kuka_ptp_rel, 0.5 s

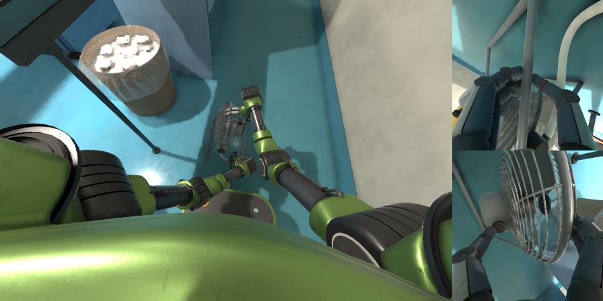R joints -21 33 65 -10 -95 -70, 646 40 325, 9 53 -85, -6 85 52, 119, tips 0 -63 145, 12 72 144, -12 74 143. L joints -46 12 54 -33 -89 28, 486 23 127, 71 22 -66, -60 69 -42, 7, tips 0 12 144, 12 -15 146, -12 -8 146. Torso joints 96. Camera 91 10 1079, 41 6 -91, 16 -99 0

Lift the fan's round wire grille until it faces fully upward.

R: PTP_REL {A1 8.46, A2 -3.10, A3 -3.10, A4 13.74, A5 8.98, A6 -7.10}
R: GRIP(101.7)
R: SET_index({index_x 0.0, index_y -9.6, index_z 1.6})
R: SET_middle({middle_x 0.0, middle_y -11.1, middle_z 1.6})
L: PTP_REL {A1 0.03, A2 0.04, A3 -0.11, A4 0.01, A5 0.06, A6 -0.03}
L: GRIP(0.0)
